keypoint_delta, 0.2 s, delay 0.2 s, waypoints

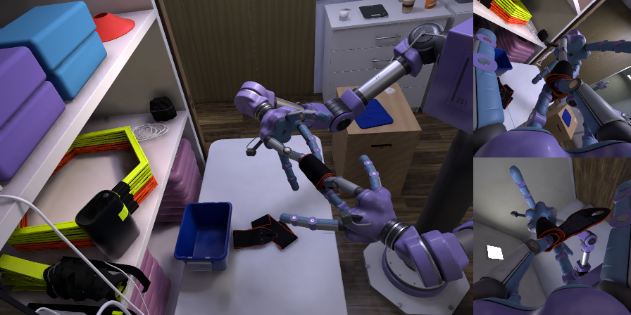R 105 593 576, 53 22 -82, 81 16 56, 3, tips 0 -10 183, 139 0 164, 1 12 183, -138 0 164. L 126 617 501, -54 14 83, -13 -99 9, 2, tips 0 13 182, 131 0 169, 3 -9 183, -131 0 169. Camera 1140, -10 69 71, 99 15 0

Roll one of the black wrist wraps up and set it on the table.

R498501500504501503497499498t500515492i487500509m500481490r513500509 L499500500502503500500494500t500490494i499500500m497511495r500500501
